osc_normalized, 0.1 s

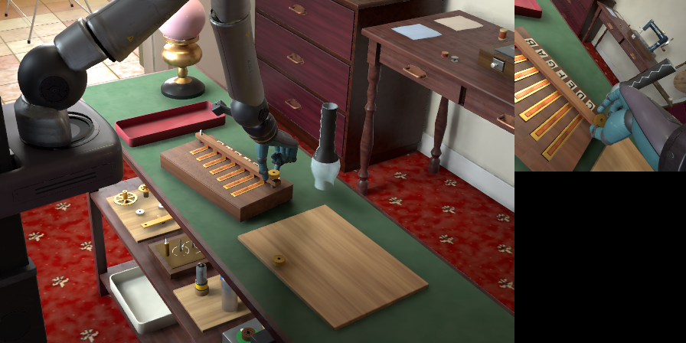R 543 12 83, 0 0 -100, 93 36 0, 16, tips 16 25 124, 15 69 125, 6 43 74, -10 40 66, -21 39 59. Base. Camera -312 -1161 940, 49 71 -51, 83 -56 2

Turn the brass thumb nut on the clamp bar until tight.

[0.000, 0.000, 0.031, 0.000, 0.000, 0.000, 0.66, 0.000, 0.000, 0.000, 0.000, 0.000, 0.000, 0.000, 0.000, 0.000, 0.000, 0.000, 0.000, 0.000, 0.000, 0.000, 0.000, 0.000, 0.000]
